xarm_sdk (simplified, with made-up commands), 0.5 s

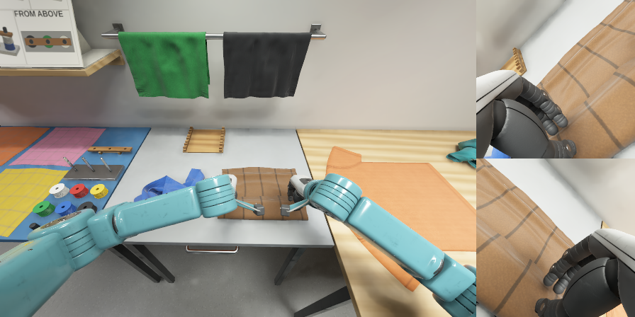R 480 -167 805, 2 -1 -100, 100 -1 2, 17, tips 15 30 124, 21 62 125, 4 62 125. L 482 25 804, 1 0 -100, -100 1 -1, 17, tips 15 -30 124, 21 -62 125, 4 -63 125. Base. Head 0 45. Camera 180 0 1290, 71 0 -71, 0 -100 0
right.set_servo_cartesian([480.4, -167.1, 804.6, 179.0, 0.3, 89.5])
right.set_gripper_position(151)
right.move_thumb(15.4, 30.0, 123.9)
right.move_index(21.2, 61.7, 125.3)
right.move_middle(4.3, 62.3, 125.0)
left.set_servo_cartesian([482.2, 25.2, 803.9, -179.3, 0.1, -90.5])
left.set_gripper_position(153)
left.move_thumb(15.3, -30.1, 124.2)
left.move_index(21.2, -61.8, 125.1)
left.move_middle(4.1, -62.9, 125.2)
base.move(0.0, 0.0, 0.0)
head.move(0.1, 45.0)

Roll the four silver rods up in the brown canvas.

right.set_servo_cartesian([483.3, -167.3, 796.8, 178.9, 0.3, 89.4])
right.set_gripper_position(150)
right.move_thumb(15.3, 30.4, 123.8)
right.move_index(21.2, 62.5, 125.5)
right.move_middle(4.2, 62.5, 125.5)
left.set_servo_cartesian([484.8, 25.0, 796.4, -178.8, 0.1, -90.5])
left.set_gripper_position(145)
left.move_thumb(15.5, -31.2, 124.0)
left.move_index(21.2, -61.8, 125.0)
left.move_middle(4.1, -62.9, 124.9)
head.move(0.1, 44.9)
